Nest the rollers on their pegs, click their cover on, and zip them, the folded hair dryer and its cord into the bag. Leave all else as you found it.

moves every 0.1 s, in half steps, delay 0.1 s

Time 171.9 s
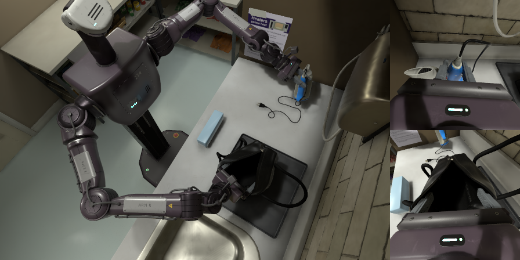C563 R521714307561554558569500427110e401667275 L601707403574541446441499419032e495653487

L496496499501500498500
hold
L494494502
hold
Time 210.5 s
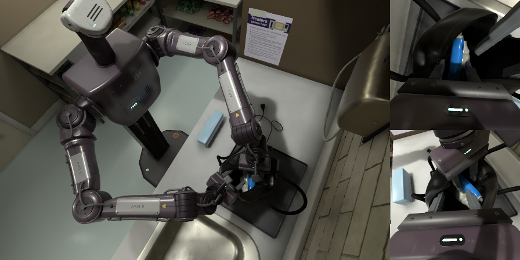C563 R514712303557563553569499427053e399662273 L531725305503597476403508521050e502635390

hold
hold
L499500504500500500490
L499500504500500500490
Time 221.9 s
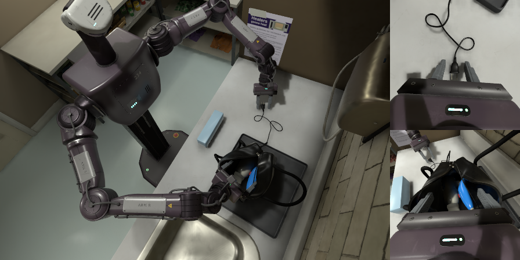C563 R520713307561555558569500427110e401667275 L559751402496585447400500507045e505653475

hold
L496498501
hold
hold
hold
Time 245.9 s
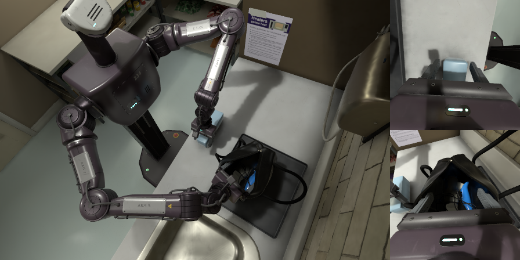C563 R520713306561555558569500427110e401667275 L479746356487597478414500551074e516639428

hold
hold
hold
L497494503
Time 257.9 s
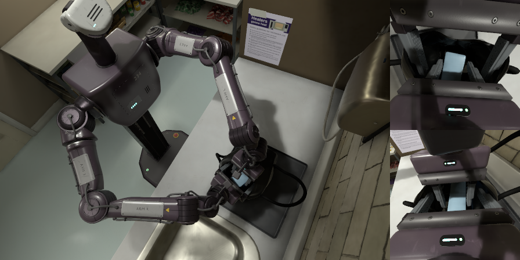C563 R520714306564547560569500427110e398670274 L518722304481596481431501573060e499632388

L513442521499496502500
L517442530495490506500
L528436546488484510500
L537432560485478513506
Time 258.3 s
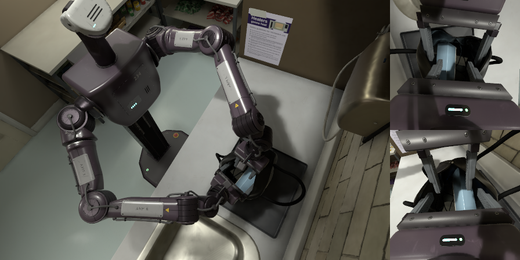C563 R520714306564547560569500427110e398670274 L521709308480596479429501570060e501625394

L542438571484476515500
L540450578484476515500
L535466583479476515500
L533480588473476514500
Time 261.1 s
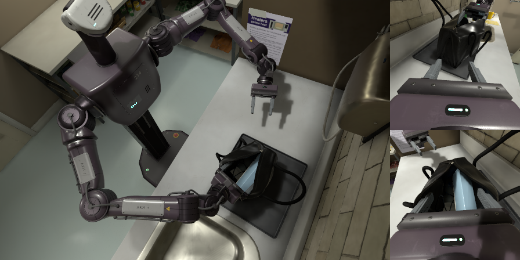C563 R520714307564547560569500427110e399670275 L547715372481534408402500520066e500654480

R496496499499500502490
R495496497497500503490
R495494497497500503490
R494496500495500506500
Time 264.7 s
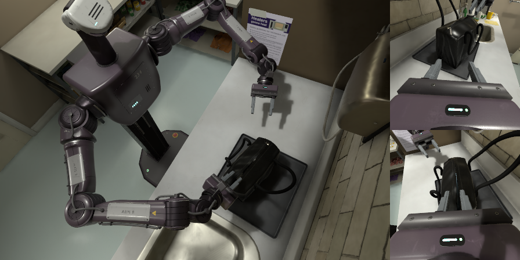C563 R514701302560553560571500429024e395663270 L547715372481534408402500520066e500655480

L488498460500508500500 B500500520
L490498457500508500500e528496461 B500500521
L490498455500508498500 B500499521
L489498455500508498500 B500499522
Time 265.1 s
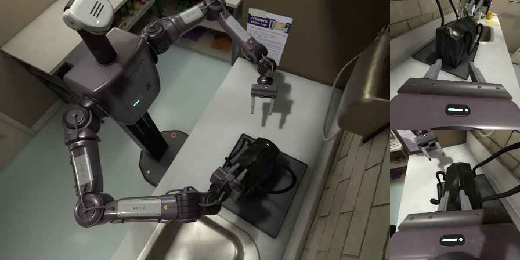C563 R519701309557553563574500433024e401662270 L547715372480534408402500521066e500654480

L488498457500508500500 B500499521
L490496461500508500500 B501499519
L491498465500506500500 B501500517
L490498469500506500500 B500500516
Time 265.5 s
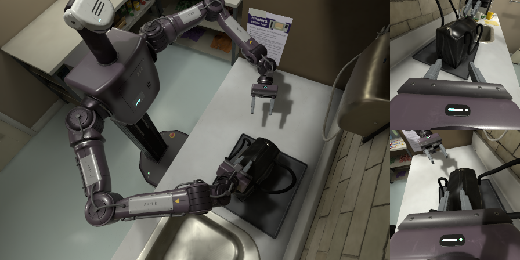C563 R524701316553553567578500438024e409662270 L547715372481534408402500521066e500655479

L493498477 B500500513
L494496485500502500500 B500499509
L495496488 B500500505
L495498492
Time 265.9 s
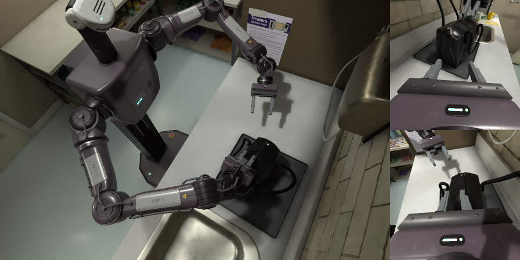C563 R527701321550553569581500441024e414662271 L547715373481534408402500520066e499655480

hold
hold
hold
R503494506505522510493
R509490511512542517500
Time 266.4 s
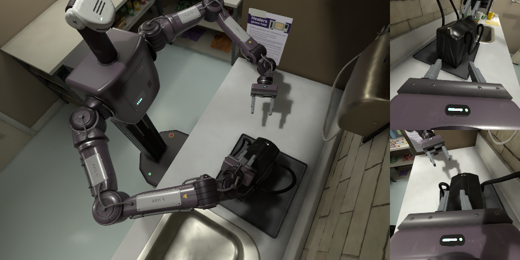C563 R527701321550553569581500441024e414662271 L547715372481534408402500520066e499655480

R511486513514552521500
R511488513514556523500
R513488513514558525500
R513488513514558525500
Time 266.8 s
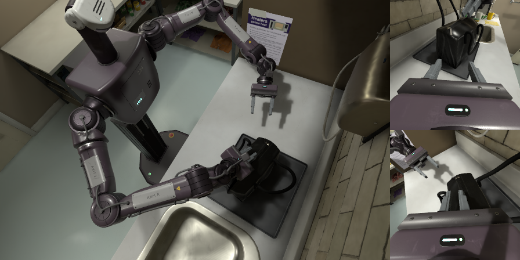C563 R530699324566557550547520414017e412666271 L547715373482534408402500520066e499655480

R511490513514556525500
R509490513514556523500
R507490513514556523500
R505490514514558525500
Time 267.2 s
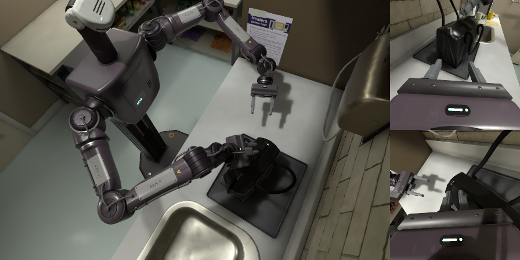C563 R533697326571564529509534406017e417666273 L547715372481534408402500520066e499655480

R507492511514558525500
R507492511514558525500
R505496514514560525500e575454555
R507500515515560527500e574430564 Le505504493
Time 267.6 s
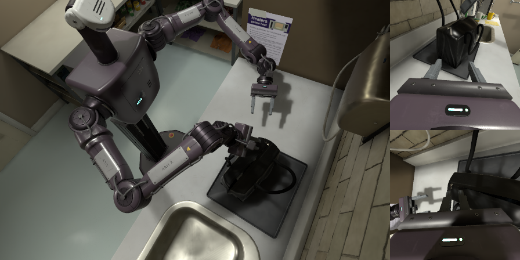C563 R535696329566575507462541417017e431661281 L547715373481534408402500520066e499655480

R512504519515560527500e573420578
R516508523514558525500e566422588
R518514524514558525500e560430603
R520516520514556523500e555446614
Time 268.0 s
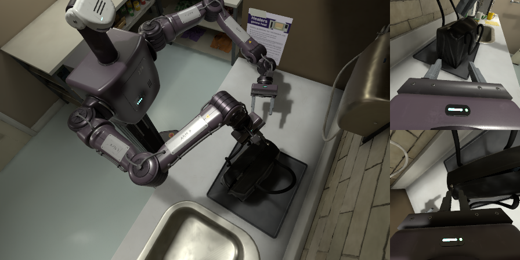C563 R539697333549587490423537448017e446645297 L547715373481534408402500520066e499655480

R518516518512550521500e543466617
R513518513510540517500e532484608
R509524505505522508500e520500570
R508528495e509508533
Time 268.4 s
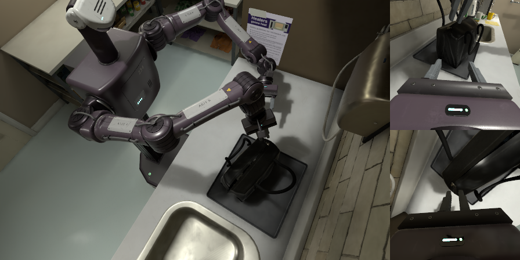C563 R544702338528595483404526485017e456637322 L548715373481534408402500520066e499655480

R501522492e505508516
hold
hold
hold
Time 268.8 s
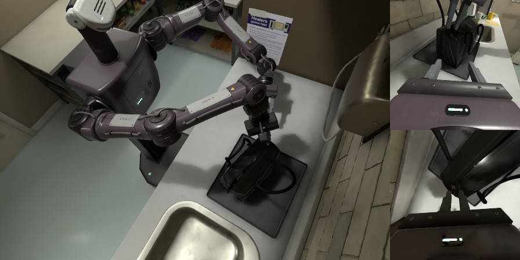C563 R545706337528595483404526486017e457637323 L547715372481534408402500520066e499655480

hold
hold
hold
R492498499
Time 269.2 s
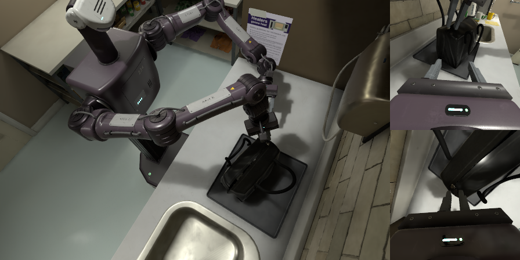C563 R545706337528595483404526486017e457637323 L547715373481534408402500520066e499655480

R492498499
hold
hold
R496508500
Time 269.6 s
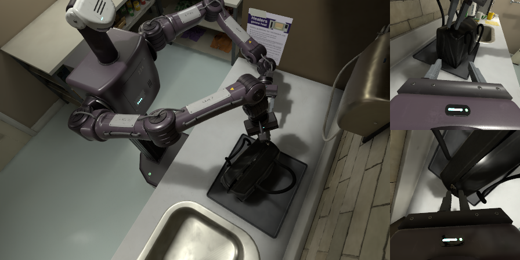C563 R545706337528595483404526486017e456637322 L547715373481534408402500520066e499655480

R498518500
R498520502e505508516
R498516502e506504518
R496508500e503504512
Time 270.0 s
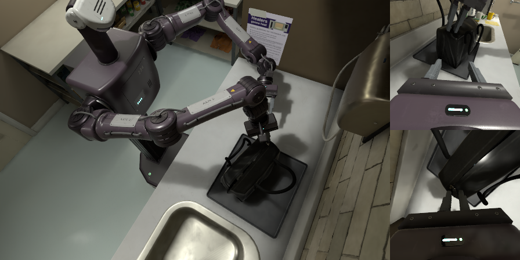C563 R545709337528595483404525486017e457638323 L547715373481534408402500520066e499655480

hold
hold
R496500498502500500483
R496500498
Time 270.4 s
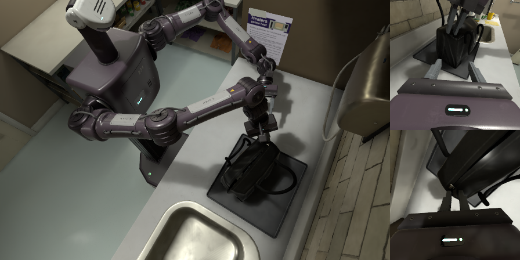C563 R546710338528595483404526486017e457638323 L547715373481534408402500520066e499655480

hold
R494498499
hold
R494492497
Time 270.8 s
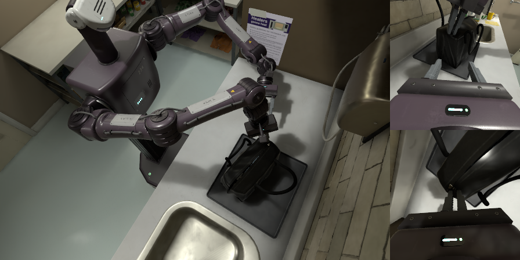C563 R546710338528595484404526486009e457638323 L547715373481534408402500520066e499655480

R493484495
R491482493e501486510
R491484493e499484508
hold
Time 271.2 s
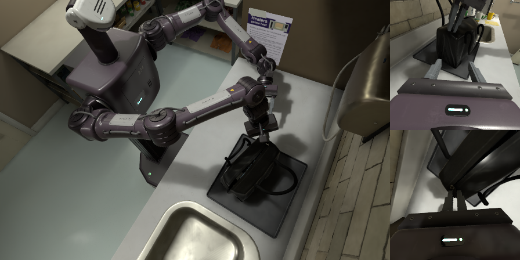C563 R545708337528595484404526486009e456636323 L547715373481534408402500520066e499655480

R494496499
hold
hold
L490506475496500500500
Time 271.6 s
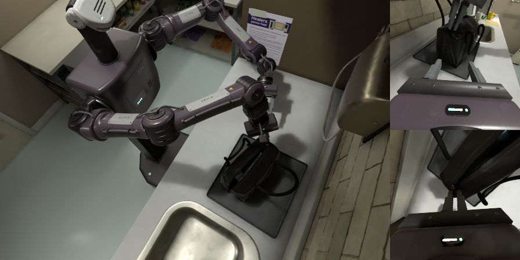C563 R545707337528595484404526486009e456635322 L548715373481534408402500520066e499655480

L483516451492500501500
L481520442488500501500
L483520441488500501500
L483520443490500503500
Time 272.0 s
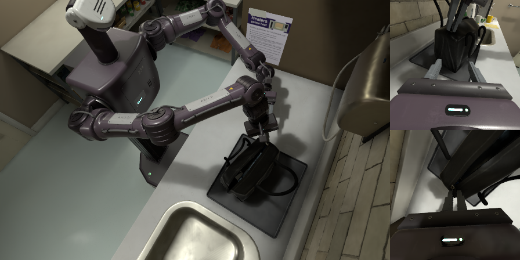C563 R545707336528595484404526486009e456635322 L545718364481528406402500520066e501659475

L483518443490500503500
L483514447492500501500
L486510453
L486508455
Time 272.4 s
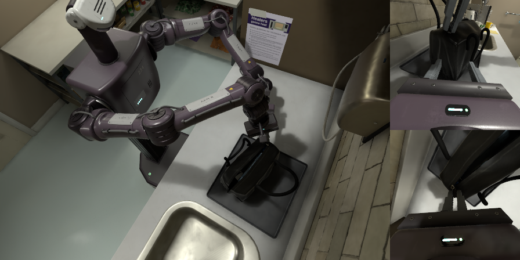C563 R545707336528595484404526486009e456635322 L542723352480522404402500520066e503667467

L486508455
L488508457
L490506461500498500460
L492502477498498500460
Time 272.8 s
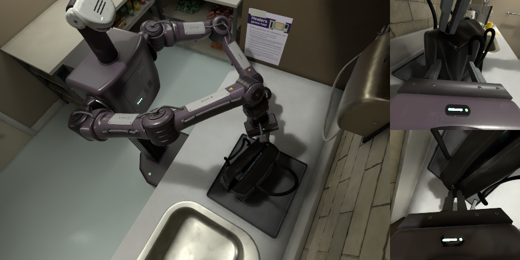C563 R545707336528595484404526486009e456635322 L540725342480521404402500520066e505669460

L493498493500500500460
L496498500500500498460
L496498500500500498490
L496498500500500500490
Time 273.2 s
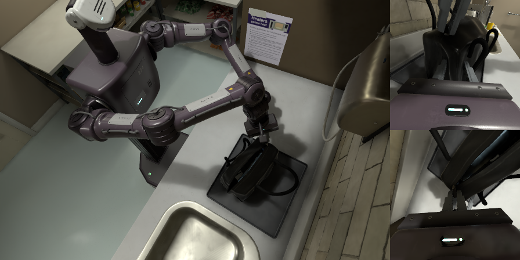C563 R545707337528595484404526486009e456635322 L540725339481521404402500520033e505670458

L498496498500500500490
L498498498500500500490
L496498498500500500490
L496498500500500500493
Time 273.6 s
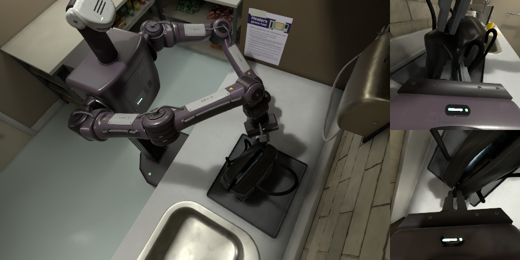C563 R545707336528595484404526486009e456635322 L540726339481521404402500520013e505671458

L496498500500500500493
L496498500500500500493
hold
hold
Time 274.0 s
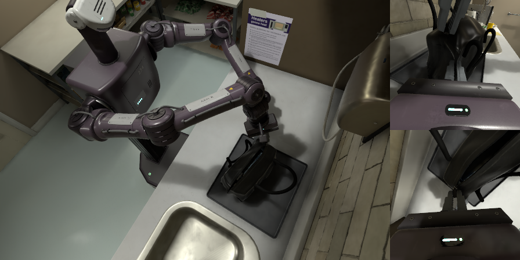C563 R545707337528595484404526486009e456635322 L540726339481521404402500520004e505671458

hold
hold
hold
hold
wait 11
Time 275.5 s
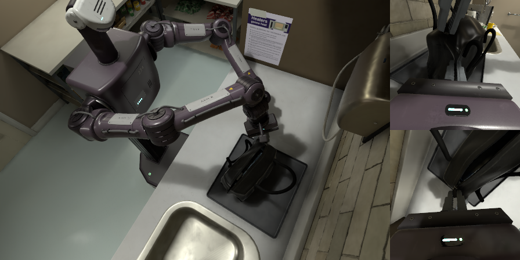C563 R545707336528595484404526486009e456635322 L540726339481521404402500519004e505671458

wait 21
R494498499498498498500
R493494491489480493500e493482485 L500496504
R490490483481462490500e478468462 L505496510
R484488481479456488500e473470450 L507498513
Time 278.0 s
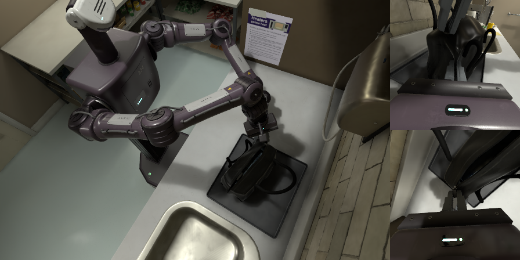C563 R545706335533593482407528475009e453630317 L540725340481520404402500520004e505671458

R484488481479454486500e471478446 L505498514
R484490477477452486500e469488443 L503500510
R480492476477452486500
R478494474476454484500
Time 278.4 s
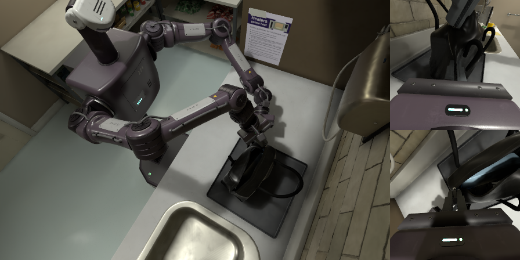C563 R542705332546587481423529443009e448627308 L542725342481520404402500520004e505671459

R473496472479454486500
R471496472479454486500
R474496476479460486500
R483496486487476491500
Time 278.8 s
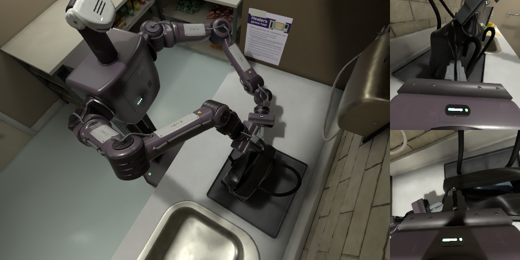C563 R537704327561578486451524416009e438624295 L542725342481520404402500520004e505671459

hold
hold
R498498500
hold
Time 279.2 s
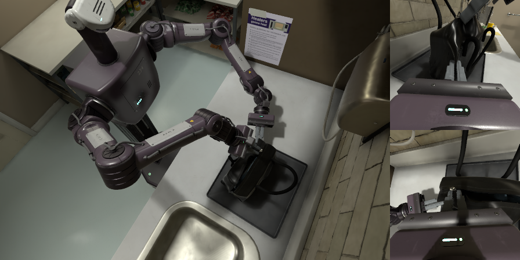C563 R536704325565575489461521410009e434623291 L542725342481520404402500520004e505671459

hold
hold
hold
hold
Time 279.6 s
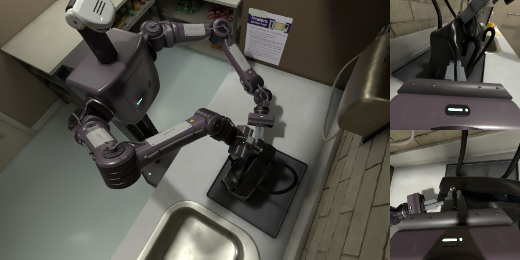C563 R536704325565575489461521410009e434623291 L542725342481520404402500520004e505671459

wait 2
R484498483489480495500
R471496471481460488500e450494458
R464496463478454484500e435504446
R462496463479454486500e430526438
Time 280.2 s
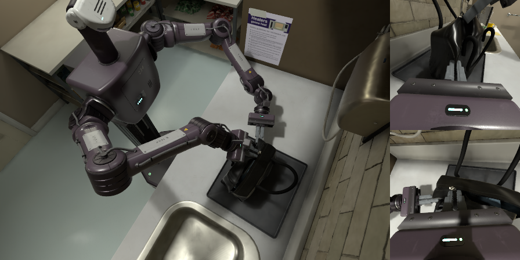C563 R532704321571571495480513403009e429622286 L542725342481520404402500520004e505671459

R460498461481456488500e424550433
R456498460485462487500e416556437
R452498456491476491500e419550451
R449498452495486494500
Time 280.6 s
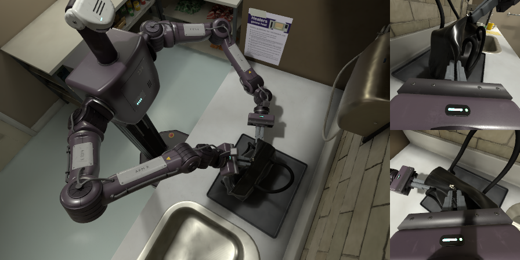C563 R524704312576564508510501400009e412630273 L542725341481520404402500520004e505671459

R447498453500490496500
R448498455502492496500e426536479
R450500454500492498500e426538483
R452502456500492498500e433526490
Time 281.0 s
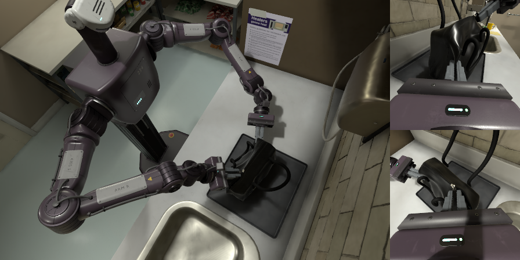C563 R512704301577562514518500402009e390640266 L541725341481520404402500520004e505671459

R456508462502496496500e443522495
R461512467e449526497
R465518471500500496500e462532499
R470524475499500494500
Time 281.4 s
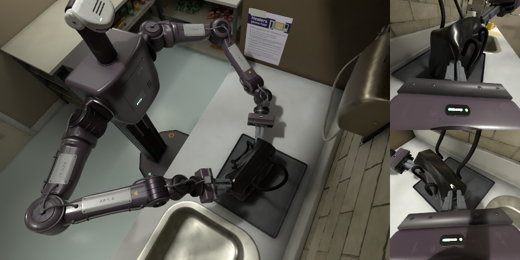C563 R505707294578561516520500402009e380644265 L541725341481520404402500520004e505671459

R476532480501500494500
R483536486502500496500
R485538489502500496500
R487542491 L500498504
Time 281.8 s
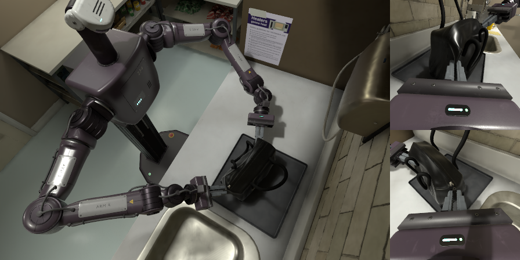C563 R501714290580557517520500402009e374649265 L541725342481521404402500520004e505671459

R489542493500502498500
R492540497500502498500
R494538499500500498500
R496538500
